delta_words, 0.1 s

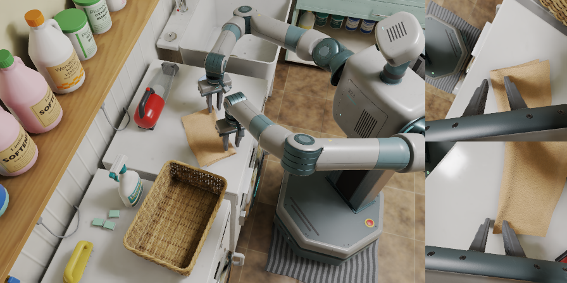R -32 1299 1008, -4 100 -5, -93 -6 -37, 30. L 36 1299 818, -5 100 -3, -93 -6 -36, 39. Camera 2183, -3 84 54, 100 3 0

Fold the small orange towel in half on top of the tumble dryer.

R down 13 away 1 tipaway 2 ccw 1 tipright 1 L right 1 down 13 away 2 tipaway 1 ccw 1 tipright 2
